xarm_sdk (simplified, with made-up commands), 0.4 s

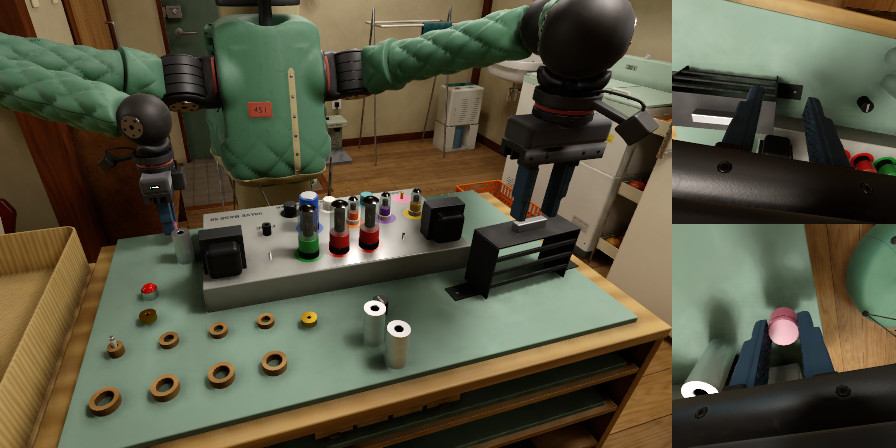R 544 -269 49, 1 0 -100, -100 0 -1, 24. L 908 244 210, 0 0 -100, 0 -100 0, 36. Base. Camera 1303 -129 470, -83 22 -51, 25 97 0
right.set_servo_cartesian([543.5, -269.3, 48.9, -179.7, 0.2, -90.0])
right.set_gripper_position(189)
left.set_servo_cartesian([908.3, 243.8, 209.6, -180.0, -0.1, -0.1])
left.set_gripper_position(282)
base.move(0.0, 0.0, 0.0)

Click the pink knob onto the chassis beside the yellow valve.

right.set_servo_cartesian([547.5, -215.6, 112.6, -179.7, 0.2, -90.0])
right.set_gripper_position(85)
left.set_servo_cartesian([907.9, 244.4, 209.9, -180.0, -0.1, -0.1])
base.move(-0.1, 0.1, 0.0)
